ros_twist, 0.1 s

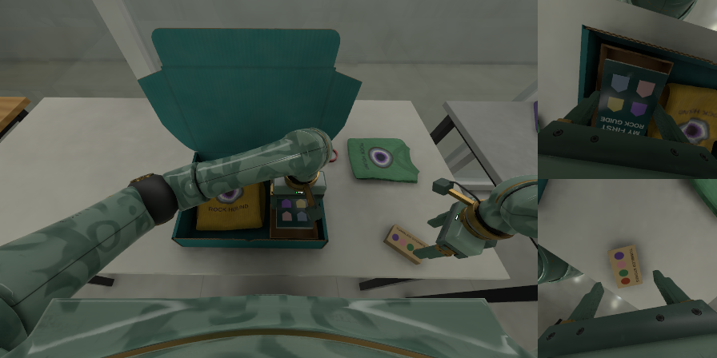R 278 -375 83, 7 7 -99, 75 -66 1, 86. L 366 -65 81, -1 0 -100, 0 100 0, 90. Base. Head 0 57. Camera 134 0 564, 54 0 -84, 0 -100 0

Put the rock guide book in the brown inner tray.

right_twist: {linear: {x: 0.000, y: 0.000, z: 0.000}, angular: {x: 0.00, y: 0.00, z: 0.00}}
right_gripper: {position: 0.086}
left_twist: {linear: {x: 0.002, y: -0.004, z: -0.051}, angular: {x: 0.00, y: 0.00, z: 0.00}}
left_gripper: {position: 0.085}
cmd_vel: {linear: {x: 0.000, y: 0.000}, angular: {z: 0.00}}
head: {pan: 0.00, tilt: 0.00}
